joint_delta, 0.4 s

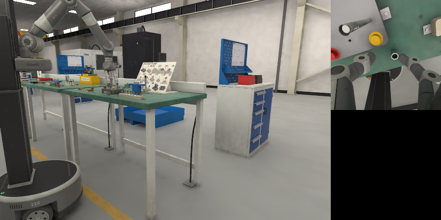R joints 20 36 20 112 -31 40 93, 558 -36 936, 0 0 -100, -1 -100 0, 45, tips 0 -33 176, 30 124 157, 0 36 181, -30 124 157. Torso joints 840. Base. Camera 202 -1734 1065, 44 88 -20, 89 -45 0

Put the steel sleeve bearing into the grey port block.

R526499488528507466491495t500500500i500500500m500494497r500500500 B500500500
